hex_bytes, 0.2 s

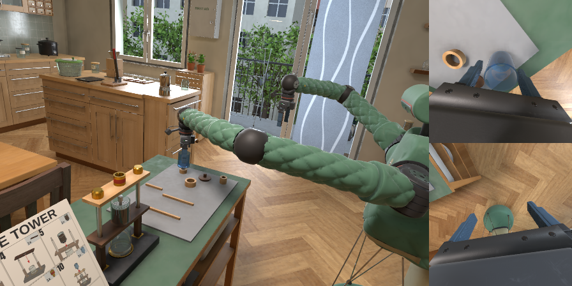R 407 400 1496, 0 100 0, 51 0 86, 110. L -94 570 1299, 0 100 0, -12 0 99, 74. Base. Camera 660, 3 35 94, 100 -10 0

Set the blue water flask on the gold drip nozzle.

80080080080080080000080380280880080080088E800800800
